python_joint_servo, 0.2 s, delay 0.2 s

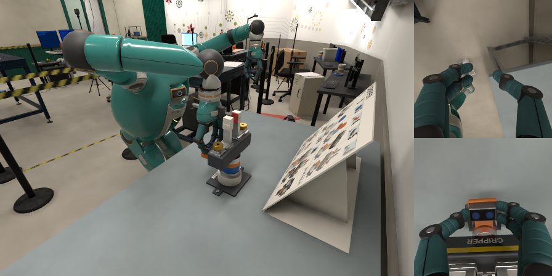R joints 142 92 -115 102 -69 82 132, 487 -366 104, -1 1 -100, 18 98 0, 40, tips 0 -29 145, 12 28 146, -12 28 146. L joints 115 93 -67 114 -69 99 24, 436 299 164, 1 0 -100, 89 -46 1, 32, tips 0 25 146, 12 -24 146, -12 -25 146. Torso joints 394. Base. Camera 717 -845 433, -39 78 -50, 90 44 -2
right.servo_j([2.474, 1.603, -2.016, 1.775, -1.206, 1.425, 2.299])
right.gripper.move(0.040)
right.move_thumb(0.000, -0.029, 0.145)
right.move_index(0.012, 0.028, 0.146)
right.move_middle(-0.012, 0.028, 0.146)
left.servo_j([2.008, 1.615, -1.168, 1.994, -1.208, 1.732, 0.410])
left.gripper.move(0.032)
left.move_thumb(0.000, 0.025, 0.146)
left.move_index(0.012, -0.024, 0.146)
left.move_middle(-0.012, -0.025, 0.146)
torso.move(0.394)
base.move(0.000, 0.000, 0.000)

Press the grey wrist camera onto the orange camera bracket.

right.servo_j([2.474, 1.602, -2.017, 1.775, -1.207, 1.424, 2.300])
right.gripper.move(0.050)
right.move_thumb(0.000, -0.034, 0.145)
right.move_index(0.012, 0.034, 0.147)
right.move_middle(-0.012, 0.034, 0.146)
left.gripper.move(0.033)
left.move_thumb(0.000, 0.025, 0.145)
left.move_middle(-0.012, -0.025, 0.147)
